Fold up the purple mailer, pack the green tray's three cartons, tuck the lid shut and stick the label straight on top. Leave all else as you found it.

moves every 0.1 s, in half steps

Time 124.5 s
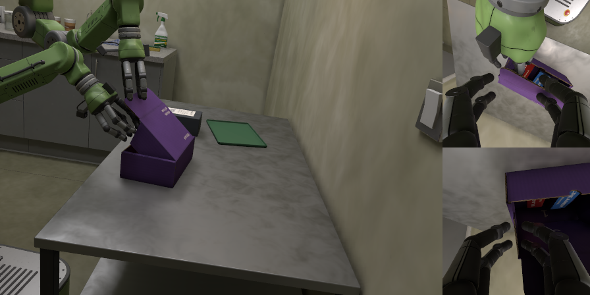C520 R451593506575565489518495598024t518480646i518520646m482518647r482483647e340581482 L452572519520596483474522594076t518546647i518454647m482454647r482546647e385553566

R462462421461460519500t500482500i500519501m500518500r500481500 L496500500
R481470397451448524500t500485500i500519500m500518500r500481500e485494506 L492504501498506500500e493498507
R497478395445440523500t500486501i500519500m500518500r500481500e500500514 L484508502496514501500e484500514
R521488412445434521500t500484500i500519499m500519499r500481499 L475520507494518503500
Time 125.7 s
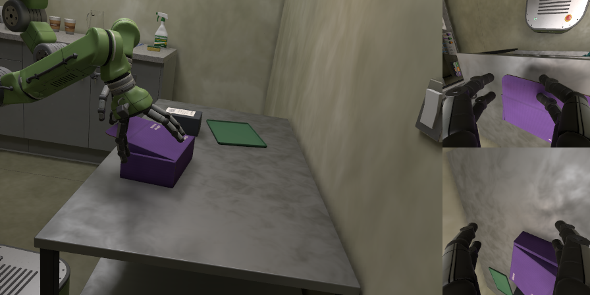C520 R474591476548587509413548492126t518426647i518574646m482574646r482426646e373571481 L436594523500592461509539592076t518546647i518454647m482454647r482546647e372565577

R561508542469418508500 L489536509493516505500r500502500
R558506572475420507500 L493524505496510503500r500501499
R553506595481422506500 L496516503498504502500
R549506609483424504500 L498506502498500502500
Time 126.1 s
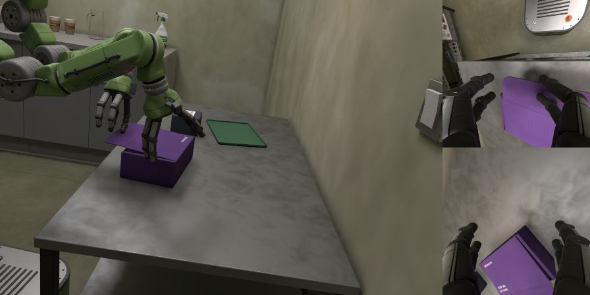C520 R486593492534592518431538438126t518426647i518574646m482574646r482426646e390563483 L435599523495591459514542590076t518546647i518454647m482454647r482546646e371567578

R546506613485424504500 L498502502r500502500
R546506613487424504500
R548504613487426504500
R545506608487430504500
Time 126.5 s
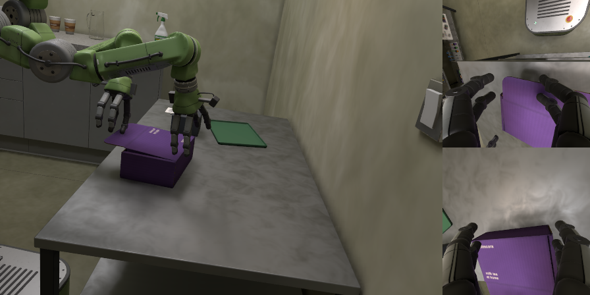C520 R496595515519596523473527408126t518426647i518574646m482574646r482426646e407551491 L435599523495591458514542590076t518546647i518454647m482454647r482546646e371567578

R542506602489434505500 Lr500502501
R523520594496440503500
R498540582502446502500
R479548554506464501500
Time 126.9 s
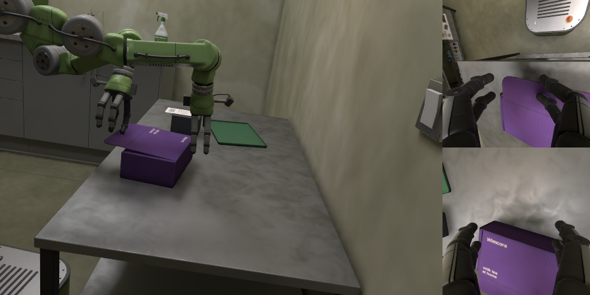C520 R499601534505597525512524404126t518426647i518574646m482574646r482426646e420535501 L436599524495591458514542590076t518546647i518454647m482454647r482545647e371567578

R475536523508484499500
R480522501508496499500
R488508497 Lr500503501
R494502497 Lr500503500
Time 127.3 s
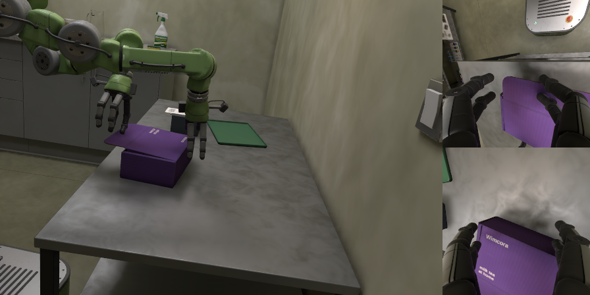C520 R496605535504595529516528405126t518426647i518574646m482574646r482426646e418539501 L435599523495591458514542590076t518546647i518454647m482454647r482547647e371567578

hold
hold
Lr500502500
R498498500
hold
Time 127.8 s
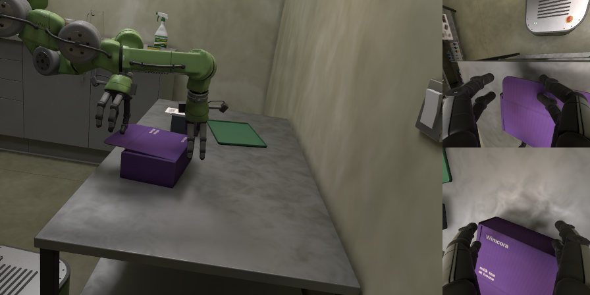C520 R496605535504595529516528405126t518426647i518574646m482574646r482426646e418539501 L435599524495591458514542590076t518546647i518454647m482454647r482547647e371567578

R496498500 L498506500
R492498501 L494524503498502502500r500501500
R490498501500502500500 L491544505
R488496501 L496554503
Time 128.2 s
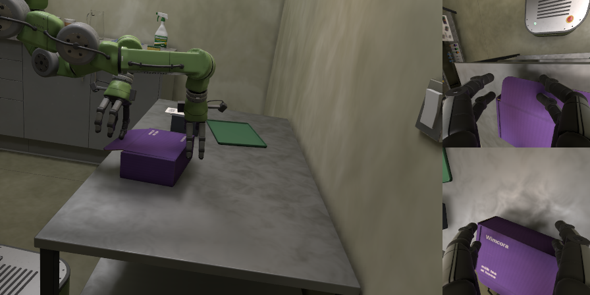C520 R495605536504595529515528405126t518426647i518574646m482574646r482426646e417540501 L435605524494590457514543589076t518546647i518454647m482454647r482545646e370569579

R486496502 L498558500r500502500
R488496501 L502558498498500502500
R492500499 L504554497
L506542499r500506501
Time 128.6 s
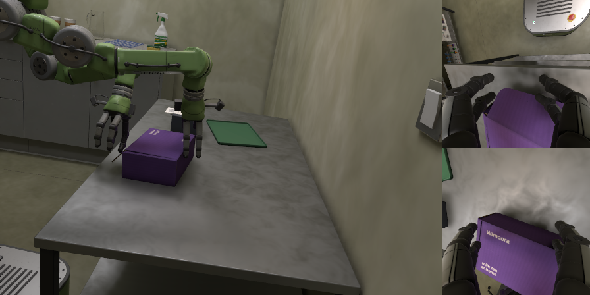C520 R493604536505595529515528405126t518426647i518574646m482574646r482426646e415542501 L435615524493590457514543589076t518546647i518454647m482454647r482543646e369572579

L502526498498500498500
L496496500499500492500r500506501
L492470501498502486500r500504500
L492454501497502479500
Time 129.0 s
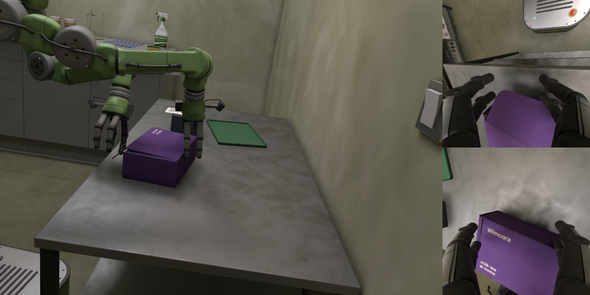C520 R494604536504595529516528405126t518426647i518574646m482577645r482426646e415542500 L434614524499590456516544589076t518546647i518454647m482454647r482551647e366573581

Rm500497502 L496448500497502477500r500499500
Rm500496502 L502448498496502481500r500498500
Rm500494503 L511450495498502488500r500496500
Rm500493503 L521456495499502492500
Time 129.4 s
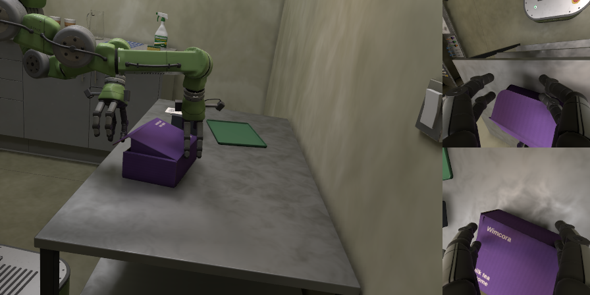C520 R494604536505595529516528405126t518426647i518574646m482578645r482426646e415542500 L435605524508589455520543588076t518546647i518454647m482454647r482550647e362572582

Rm500492504 L529464494500502496500r500495500
Rm500491504 L537474493501502504500r500495500
Rm500490504 L544484489501502510500r500495500
Rm500491503 L548490490502502514500r500495500
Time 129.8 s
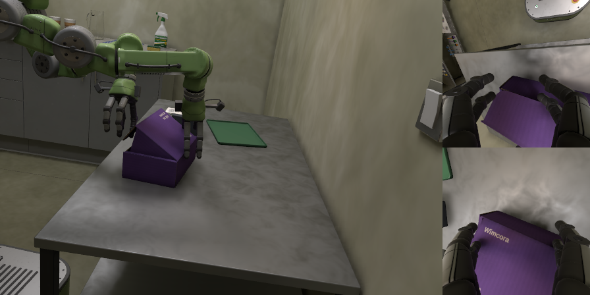C520 R494604536504595530516528406126t518426647i518574646m482574647r482426646e415542500 L443601523504589455518543588076t518546647i518454647m482454647r482547646e371570579

Rm500492502 L543496491502502514500
L527496495501502508500r500496500
hold
Rm500496501
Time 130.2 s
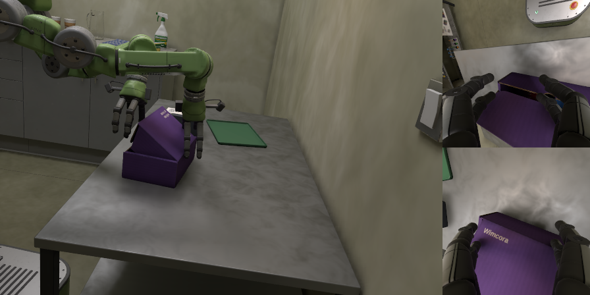C520 R494604536504595530516529405126t518426647i518574646m482572647r482426646e415542500 L447601522498590456515544589076t518546647i518454647m482454647r482546646e379568576

Rr500501501
Rm500497501
hold
R496500501498502502500m500498501
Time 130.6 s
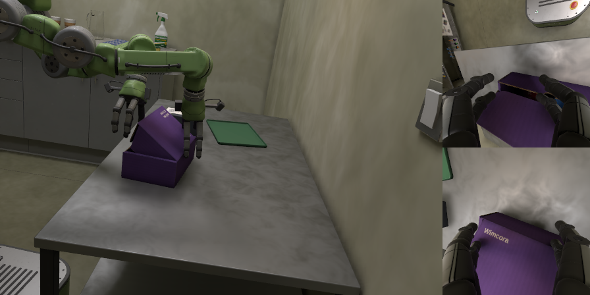C520 R494604536504595530516529405126t518426647i518574646m482572647r482426647e415542500 L447601522498590456515544589076t518546647i518454647m482454647r482545646e379568576

R496504503492502501500 L504500500499502494500
R496508503486502498500m500499501 L506502503497504490500
R493514505484502498500m500499500 L502502502498504488500
R493516505486502498500 L498500502498502486500r500499501
